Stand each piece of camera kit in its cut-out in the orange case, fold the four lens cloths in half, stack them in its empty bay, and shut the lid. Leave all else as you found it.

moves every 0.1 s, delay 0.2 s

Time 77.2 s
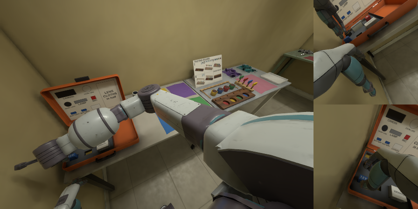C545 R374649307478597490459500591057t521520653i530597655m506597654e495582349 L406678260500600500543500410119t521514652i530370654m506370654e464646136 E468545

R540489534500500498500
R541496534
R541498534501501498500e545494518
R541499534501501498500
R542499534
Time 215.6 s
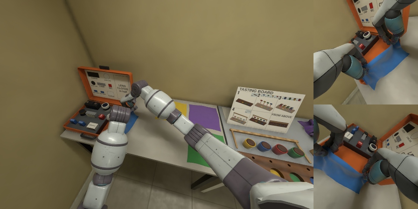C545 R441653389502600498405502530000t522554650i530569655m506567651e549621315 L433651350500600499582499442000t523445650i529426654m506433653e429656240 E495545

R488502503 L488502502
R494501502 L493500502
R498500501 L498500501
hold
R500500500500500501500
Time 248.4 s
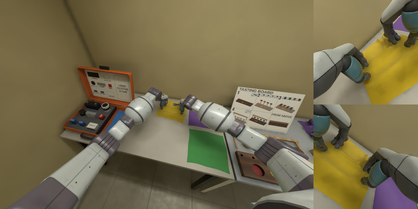C545 R555675405500600500517500599024t521536653i530580655m506580654e626612290 L516675419500600501451501413024t522464653i530420655m506420655e437623303 E495545

L500506500
R500505500
hold
hold
Rt500502500i500496500m500497500 L499506501499500500500t500497500i500504500m500503500
R500505501499500500500t500504500i500494500m500495500 L500505501498500501500t500495500i500506500m500505500
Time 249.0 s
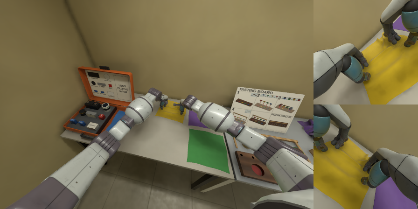C545 R555675405500600500517500599023t521536653i530580655m506580654e625612290 L516675419500600501451501413024t521464653i529420655m506420655e437623304 E495545

R500504501 Lm500505500
Rt500505500m500496500 L500505500498500501500t501492498i500507498m500503499
Rt501507498i500492497m500498499 L499504499t502484495i500513496m500505498
Rt502515496i500486496m500495498 Lt502482494i500515495m500506497
Rt502516495i500484495m500495498 Lt501489497i500512497m500504499
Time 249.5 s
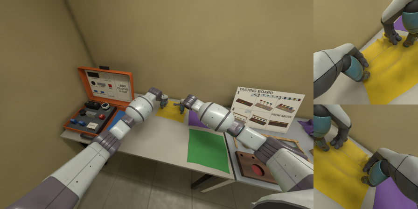C545 R555675405500600500517500599014t521541653i530577655m506575654e625612290 L516675419500600499451499413009t522454652i529424655m506426654e438622304 E495545

Rt501512497i500492498 Lt500497500i500504499m500501500
Rt500504499i500497499m500498500 Lt499501501i500501500
Rt500501500i500499500 Lt499503501m500499501
Rt500499501i500500501m500500501 Lt499504502i500499501
Rt499497501i500501501 Lt500505502i500498501
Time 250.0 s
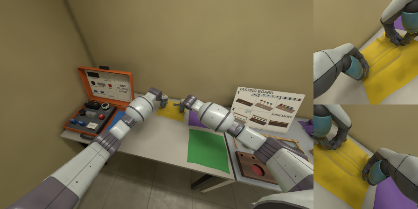C545 R555675405500600500517500599000t523549651i530567653m506571653e625612290 L516675418500600498451498413000t522450651i529432653m506430653e438622304 E495545

hold
Lt500503501
Rt499497501 Lt500503501m500499501
Ri500502501
R500501500t499496501m500501501 L500500501t500503501i501497501
R500497500 L500497501
R500494500 L500494500501500500500t500503501
R500490500 L500490500t500504501i500497501m500497501
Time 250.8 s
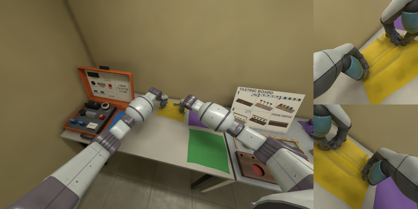C545 R555675405500600500517500599003t522546652i530568654m506571654e625612290 L516675419499600498451498413003t522453653i530430654m506429654e438622304 E495545

R500491500t500498501i500505500m500502500 L499492499t500504500
R500495500t500497501m500503500 L500495500i500497500m500497500
hold
Rt500499500 Li500499500
L500501500
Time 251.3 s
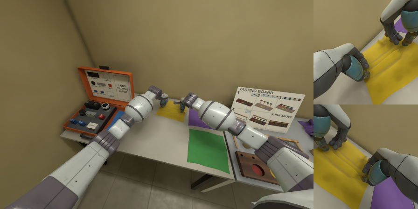C545 R555671405500600500517500599010t521542653i530573654m506574654e626611291 L516671419500600499451499413011t522458653i530426654m506426654e437621304 E495545

R500500500 L500500500t500501500i500499500m500499500
Rt500496500i500504500m500503500 Lt500505500i500496500m500496500
Rt500493500i500507500m500507500 Lt500508500i500492500m500492500
R500502501t500490500i500510500m500510500 L500501501t500511500i500490500m500490500
Rt500489500i500511500m500511500 L500501502t500511500i500489500m500489500
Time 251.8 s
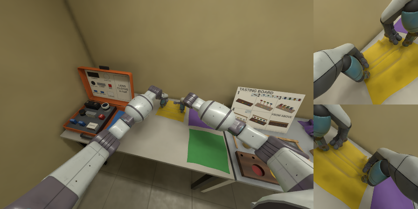C545 R555671405500600500517500599015t521540653i530576654m506576654e626611290 L516671419499600499451499413017t522461653i530423654m506423654e437621304 E495545

R500501502t500489500i500511500m500511500 Lt500512500i500489500m500489500
Rt500489500i500510500m500510500 L500501502t500509500i500491500m500491500
R501501502t500493500i500507500 L500502502
R501502502 L500502502
R501503502 L501503501
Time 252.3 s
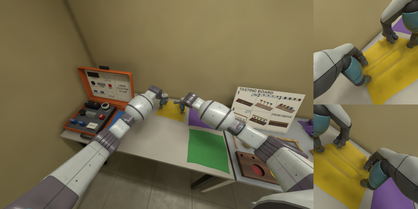C545 R555671406500600499517501599049t521523653i530593654m506593654e625611291 L516671420500600499451499413050t521477653i530407654m506407654e438621305 E495545

R500503501 L501503501501500500500
R500503501 L501503501
R500503500 L500503501
R500503500
R500503500 L500502500
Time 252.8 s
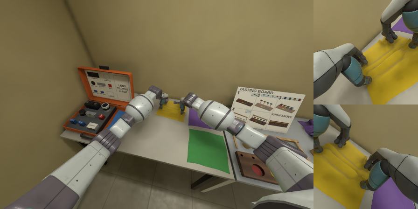C545 R555672407500600499517501599051t521522653i530594654m506594654e625612291 L516672420499600500451500413051t521478653i530406654m506406654e438621305 E495545

R500503500 L500503500
R500503500 L500504500
L500503500
R500502500
L500502500
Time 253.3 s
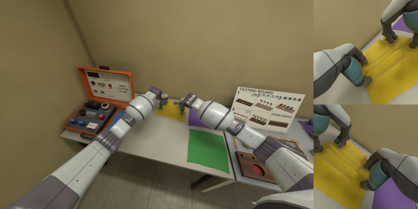C545 R555674407500600499517501599051t521522653i530594654m506594654e625612291 L516674421500600500451500413051t521478653i530406654m506406654e439621304 E495545

hold
hold
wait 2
R500502500 L500502500
R500504500 L500504500
R500506500 L500506499
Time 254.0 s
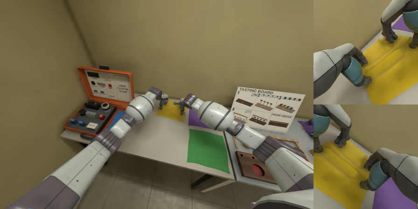C545 R555674407500600499517501599051t521522653i530594654m506594654e625612291 L516674421500600500451500413051t521478653i530406654m506406654e439621304 E495545

R500506500 L500506500
R500507500
R500506500 L500506500
hold
Rt501499500i500500501 Lt500501501i500500501
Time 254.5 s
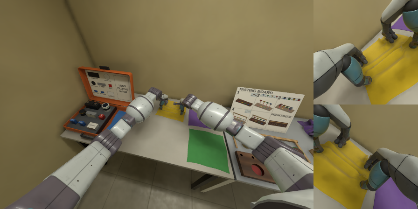C545 R555675408500600500517500599052t521522653i530594654m506594654e624613292 L516675421500600501451501413051t521478653i530406654m506406654e439621305 E495545

Rm500500501 Lm500500501
hold
Lt501502500
hold
Ri500499500m501499500 Lt501501500i500501500m500501500
Rt501503500i500495500m500496500 Lt501496500i500505500m500504500
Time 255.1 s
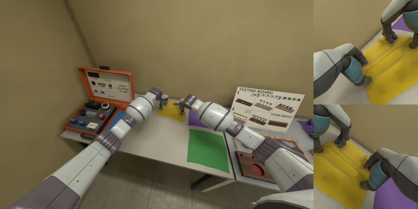C545 R555675407500600501517500599051t521522653i530594655m506594655e624613291 L517675421500600501451501413051t521478653i530406655m506406655e439621305 E495545

R500505501t500507501i500494500m500495500 Li500506500m500506500
Rt500510501m500495500 L500505500t500495500
R500505500t500505500i500498500m500494500 Li500502500m500506500
Rt501508499m500495500 Lt500495500i500502499m500505500
R501505501t501509498i500493499m500498499 Lt500495500
Rt502518496i500487497m500496498
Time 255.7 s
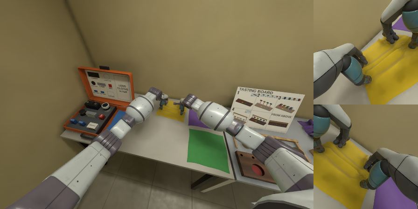C545 R555675407500600500517500599041t521527654i530591655m506587655e624613291 L517675421500600501451501413044t521475654i529407655m506414655e439622305 E495545

Rt502524494i500481496m500493498 Lt501493499i500504500m500503499
Ri500482496m500494498 Lt502483497i500510499m500507498
R500504500m500495499 Lt503473493i500516497m500510497
R500504500t500501501i500496500 Lt503473493i500516496m500510497
R500504500500500500500t499494503i500501501m500499501 Lt501486496i500511497
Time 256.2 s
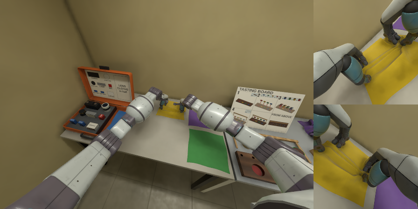C545 R555675407500600500517500599005t523551648i530573652m506580652e624613291 L517675421500600500451500413023t522461651i529416654m506420653e439621304 E495545

R500505499t499492503i500503502 L499503500t499500501i500502500m500503500
Rm500500502 L500503500t499507503i500498501m500501501
R500506499t499493503i500504502 L500505500t499509503i500497502m500500502
Rt499493502 Lt499508503i500496502
Rt499494502 L500506500t499507502
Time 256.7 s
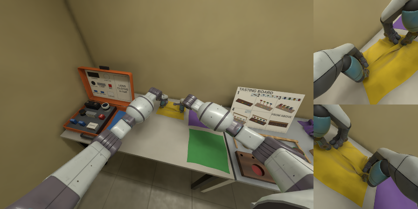C545 R555675407500600501517499599010t522546651i530574653m506579653e624613291 L516676421500600501451500413008t523453650i529425652m506426652e439621305 E495545

R500508499m500500501 L500507500t499506502i500495502
Ri500503501 Lt499506502
R500507499t499494502
Lt499507502m500499501
Rt499494502 L499506500
R500507500
R500506500
Lt499507502m500500501
hold
L500506500
R500506499
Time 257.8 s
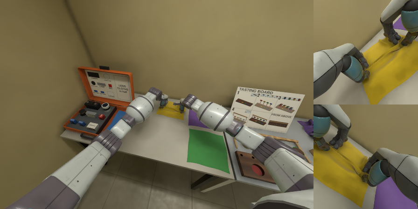C545 R555675408500600501517500599012t522545652i530576654m506578654e624613291 L517675421500600501451500413011t522457651i529424653m506427653e439621305 E495545

hold
Rt500497501i500500501m500499500 Lt499503501i500497501m500500501
Rt500505499i500495499m500496499 Lt500495499i500503500m500503500
Rt501514495i500489496m500493498 Lt501486496i500509498m500506498
R500507499t502521492i500484494m501491497 L499506500t502479493i500513496m501508497
Li500513495m501507497
L499506499t501487495i500512496m500506498
Ri499488496 Li500513496m500506498
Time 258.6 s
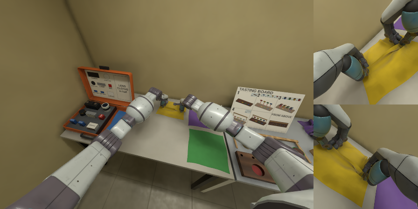C545 R555675407500600501517499599000t523552650i530571653m506574653e624613290 L517675421500600501451501413000t523447649i529427653m506431652e439621304 E495545

R499507499 L499507499t501487495m500506498
Rt501515494m500494498 Lt501486495m501506498
Ri500487495m500494498 Li500514495m501507498
L499507499t501485494
R500507499m500494498
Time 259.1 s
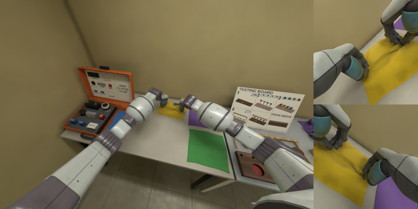C545 R555675408500600501517499599000t523552650i530571653m506573653e624613291 L516675421500600501451501413000t524447650i530427653m507432653e439622305 E495545

Li499515495m500508497
hold
Rm500494498
L499507499t501484494
Li500515495
Lm500507497
Lt501483493i500516494
R499506499 L499506499
R499505499 Lm501507497
L500505499
R500504499 L500504499
R500503499 L500503499
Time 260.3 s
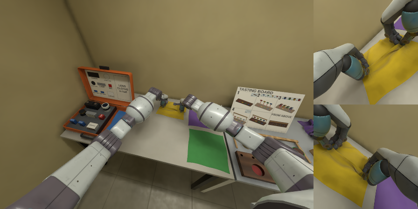C545 R555675407500600501517499599000t523552650i530571653m506573653e624613291 L516675421500600501451501413000t524447650i530427654m506435653e439622304 E495545

R499502499
L499502500
R500501499t501516494 L499501500i499516494
R500500499 L500500499
R500499499i499486495 L500500499i499516494
R500498500m500493498 L500499499
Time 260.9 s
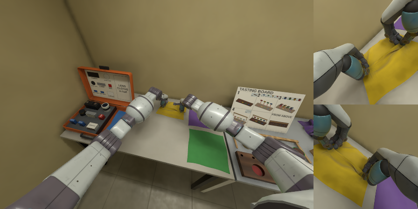C545 R555675407500600500517500599000t523552650i531571653m506573653e624613290 L516675421500600500451500413000t525447650i530427654m506437652e439621304 E495545

R500498500 L500498500
R500498499t501517494 L500497500
R500497499t501518493i499485495m501493497 L500497500t500482493
R501495499 L500496499
R500494500i499484494 L500494499i500516494
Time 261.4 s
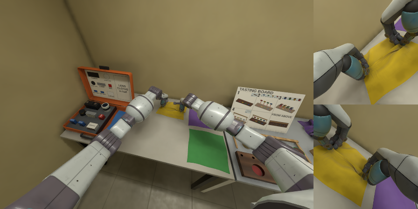C545 R555673407500600500517500599000t523552651i531571653m505572654e625612291 L516673421500600500451500413000t524447650i529428654m506437652e439621305 E495545

R500493499m500492497 L500493499i500517494m500505498
R500493499t501519492 L500493499
R500492499 L500492500
R500491500i499484494 L500491500t500481492i499517494m500505498
R500491500 L500491500
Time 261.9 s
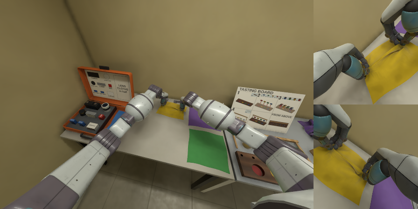C545 R555668407500600500517500599000t523551651i531570654m505571654e625611291 L516668420499600500451500413000t525447651i530428654m506438652e438620305 E495545

R500492500 L500492500
R500494499t501520492 L500494500i499518493
R501496500 L500496500
R501499500
Rm501492497
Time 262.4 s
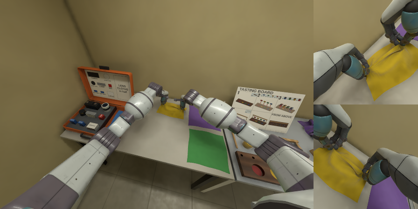C545 R555664407500600500517500599000t523551651i531570654m505570654e626610292 L516664421500600500451500413000t525447651i530428655m506439652e437619306 E495545

Ri498483494
hold
Ri499483493
Rt502522492i500483493
hold
Rt502522491m501492496 L499502499
Ri499482493m501491496
Rt501522491
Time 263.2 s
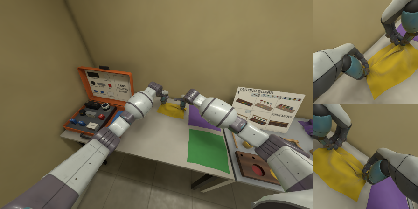C545 R555664407500600500517500599000t523551652i530570655m506570654e626610292 L516664420500600500451500413000t525447651i530428655m506439652e437619306 E495545

R500501500
hold
R500501499 L500500500
R500497499 L500496499
R500491498500499500500 L499491498
R499483497 L498484496500499500500
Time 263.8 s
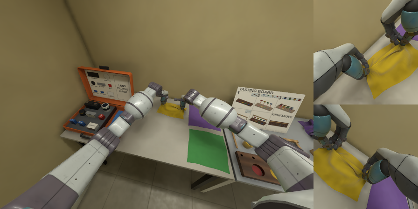C545 R555664406500600500517500599000t524551652i531570655m506570654e626610291 L516664420500600500451500413000t525447651i530428655m506439652e437619306 E495545

R498478496500498500500e507490503 L498479494
R497474496499498500500e507488504 L497474492499498500500
R497472495499497500500e507488504 L496472492499497500500
R495474493499496500500 L494473489500496500500
R494478491500495500500 L492478483500495500500
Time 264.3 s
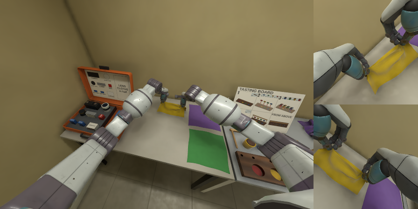C545 R554653405500600500513500599000t524551652i531570655m506570654e629605293 L515653417500600500454500411000t525447651i530428655m506439652e434619306 E495545

R490483489500494500500 L488483478499494500500
R487486487500493500500 L485487476499493500500
R486492486499493500500 L484493475499493500500
R486496486499492500500 L483496475500493500500
R485497487499492500500 L484496474500492500500e482510485
